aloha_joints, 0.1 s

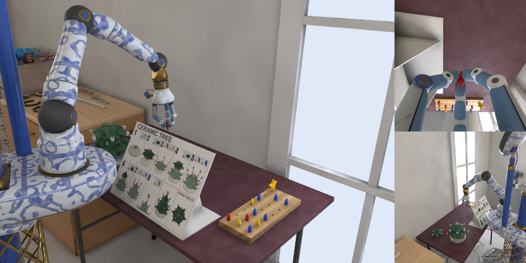R joints -64 33 -47 106 23 49 9, 476 187 986, 9 -8 -99, 100 -2 10, 8, tips 0 -11 146, 10 6 146, -12 7 146. Torso joints 572. Base. Camera 25 -1152 1514, 37 85 -37, 92 -40 1
[-1.117, 0.579, -0.821, 1.850, 0.400, 0.855, 0.160, 0.06, 0.000, -0.011, 0.146, 0.010, 0.006, 0.146, -0.012, 0.007, 0.146, 0.572, 0.000, 0.000, 0.000]

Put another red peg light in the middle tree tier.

[-1.266, 0.564, -0.847, 1.838, 0.353, 0.889, 0.317, 0.00, 0.000, -0.003, 0.142, 0.000, 0.000, 0.140, -0.001, 0.001, 0.140, 0.572, 0.000, 0.000, 0.000]
